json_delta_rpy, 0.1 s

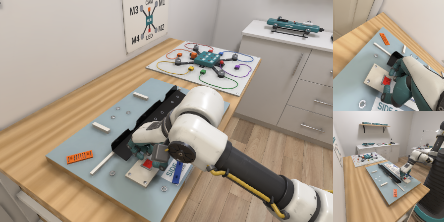R 485 -256 38, 0 0 -100, 98 -18 0, 14, tips 17 26 106, 17 67 108, 6 43 74, -10 41 64, -22 40 58. Base. Camera 337 51 459, 26 -75 -61, -93 -36 4

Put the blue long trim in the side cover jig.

{"arm": {"position": {"x": -0.2, "y": -0.1, "z": 1.1}, "grip": 0.16, "ring": {"ring_x": 0.0, "ring_y": -0.5, "ring_z": 1.1}, "little": {"little_x": 0.3, "little_y": -0.5, "little_z": 1.2}}}
